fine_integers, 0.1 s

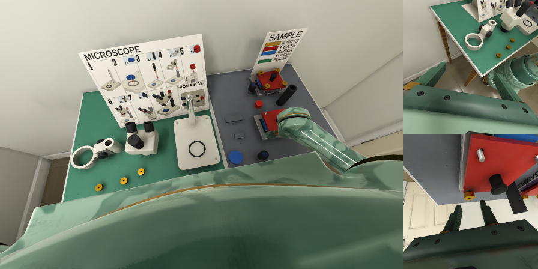R 302 -438 89, 24 -68 -69, 94 34 0, 42. L 201 590 148, 53 -52 -67, -71 -71 -1, 110. Base. Camera 121 -11 574, 39 -8 -92, -19 -98 0
30150,-43814,8889,13923,19765,-5967,4168,20122,59050,14800,24177,-10037,10858,11000,0,0,0

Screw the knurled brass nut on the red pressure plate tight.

30226,-44070,10638,14562,21700,-4478,4167,20122,59031,14815,24179,-10038,10857,11000,-13,11,1
